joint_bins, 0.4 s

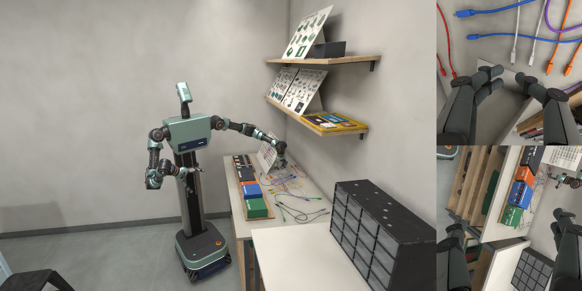R joints 16 18 121 77 -110 -53, 424 -115 1104, 0 76 -65, -9 64 76, 126, tips 0 -75 146, 12 74 147, -12 74 147. L joints -9 68 77 56 -87 72, 320 675 907, -23 21 -95, -16 -97 -17, 17, tips 0 18 145, 12 -16 146, -12 -16 147. Torso joints 789. Base. Camera 1614 -542 1800, -84 42 -35, 47 88 -8

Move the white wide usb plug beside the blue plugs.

128 129 128 128 129 128 255 128 128 128 128 128 128 128 128 128 153 94 97 90 132 109 34 128 128 128 128 128 128 128 128 128 128 128 128 128
